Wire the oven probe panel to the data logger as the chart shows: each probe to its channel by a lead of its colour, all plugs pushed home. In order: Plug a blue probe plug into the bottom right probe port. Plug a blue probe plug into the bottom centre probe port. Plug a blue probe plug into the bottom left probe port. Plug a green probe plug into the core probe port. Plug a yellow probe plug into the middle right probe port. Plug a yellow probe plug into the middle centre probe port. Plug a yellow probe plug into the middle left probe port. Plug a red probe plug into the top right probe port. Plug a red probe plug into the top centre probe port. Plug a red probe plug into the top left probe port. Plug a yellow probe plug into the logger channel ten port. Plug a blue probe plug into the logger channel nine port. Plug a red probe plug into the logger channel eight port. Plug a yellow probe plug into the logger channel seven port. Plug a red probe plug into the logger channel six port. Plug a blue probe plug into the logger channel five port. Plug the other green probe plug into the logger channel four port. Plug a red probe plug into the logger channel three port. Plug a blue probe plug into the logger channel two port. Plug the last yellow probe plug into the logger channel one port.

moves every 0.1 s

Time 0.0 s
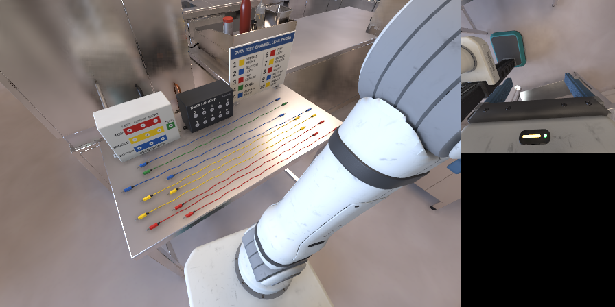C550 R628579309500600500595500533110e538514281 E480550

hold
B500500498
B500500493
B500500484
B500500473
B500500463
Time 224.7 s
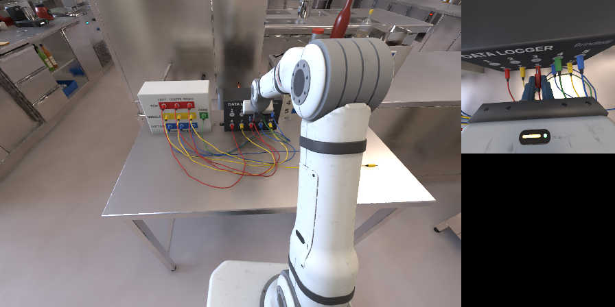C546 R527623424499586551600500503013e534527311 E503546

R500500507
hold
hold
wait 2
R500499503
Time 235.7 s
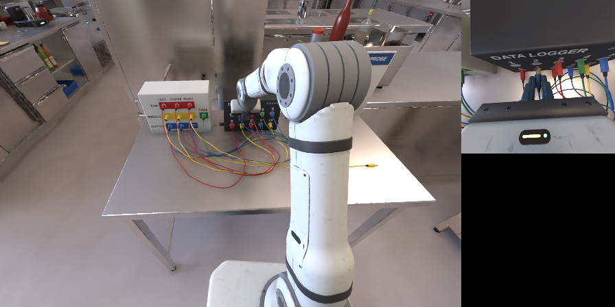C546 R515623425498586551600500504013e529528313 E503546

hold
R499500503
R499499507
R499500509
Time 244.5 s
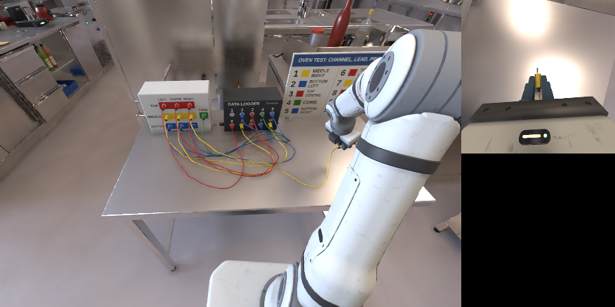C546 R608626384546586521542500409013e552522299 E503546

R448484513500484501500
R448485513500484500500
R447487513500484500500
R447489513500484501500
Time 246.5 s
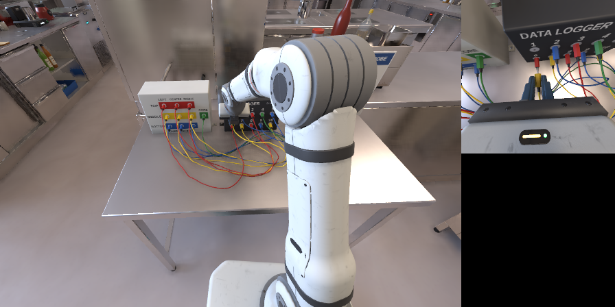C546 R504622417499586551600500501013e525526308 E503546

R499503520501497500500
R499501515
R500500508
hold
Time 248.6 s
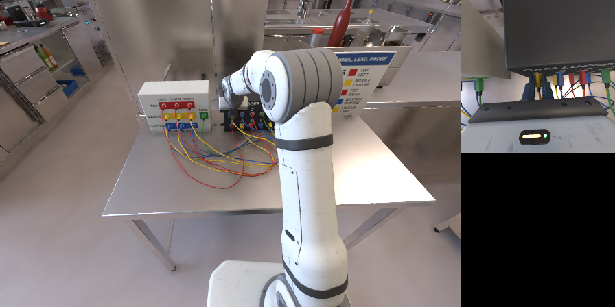C546 R504623430498586551600500504013e524532317 E503546

R500499499
hold
hold
R500499500500500500512
R500499501
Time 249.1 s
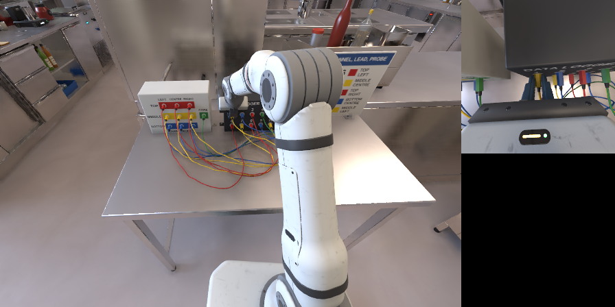C546 R504623430498586551600500504013e524532317 E503546

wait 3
R500500500
hold
hold
R501492490
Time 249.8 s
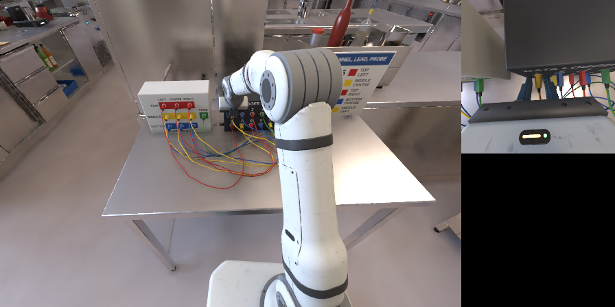C546 R504622430498586551600500504025e524532318 E503546

R501485479
R502479467
R502479460
R502479455
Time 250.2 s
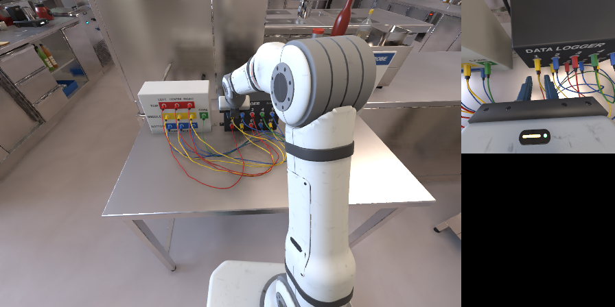C546 R504615418498586551600500504025e526525305 E503546

R503478452
R503479452
R502480454
R502484462
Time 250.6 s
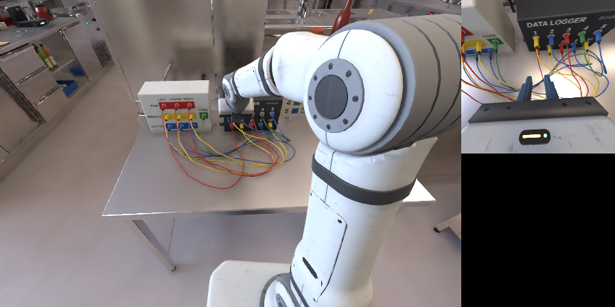C546 R505606398498586552600500504025e530517285 E503546

R502488473
R501494487
R500499496
hold
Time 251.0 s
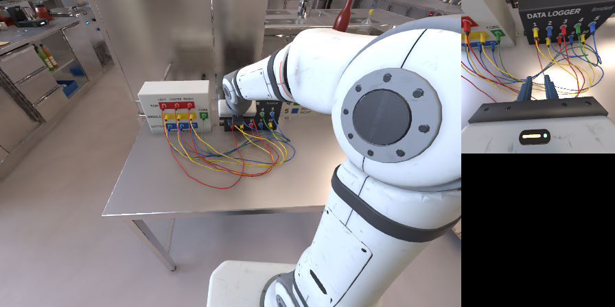C546 R505602390498586551600500504025e532515278 E503546

R500500500
hold
hold
hold
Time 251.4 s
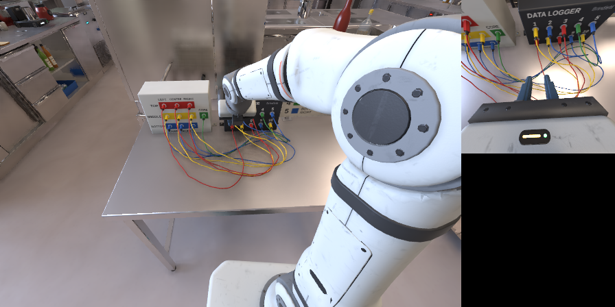C546 R505602390498586551600500504025e532516278 E503546

hold
hold
hold
hold
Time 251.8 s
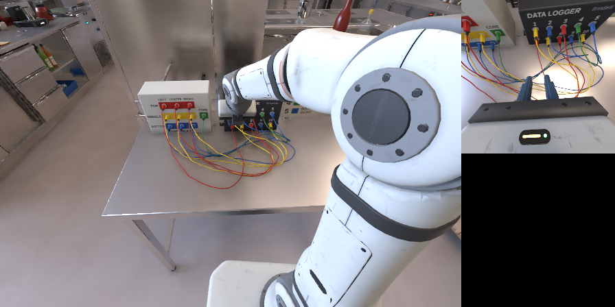C546 R505602390498586551600500504025e532516278 E503546

done
